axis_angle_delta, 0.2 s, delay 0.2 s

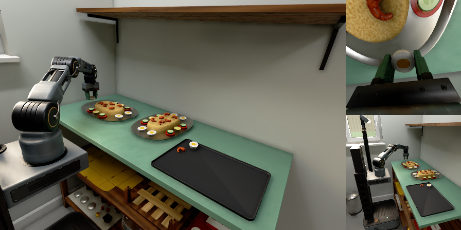R 534 392 71, 0 -1 -100, -100 6 0, 42. Base. Camera -202 -759 495, 78 50 -38, 57 -82 8

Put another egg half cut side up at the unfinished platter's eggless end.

position: 0.1 0.3 -0.3; rotation: 0.89 -0.46 -0.03 0.2; gripper: 4.0
base: 0.0 0.0 0.0
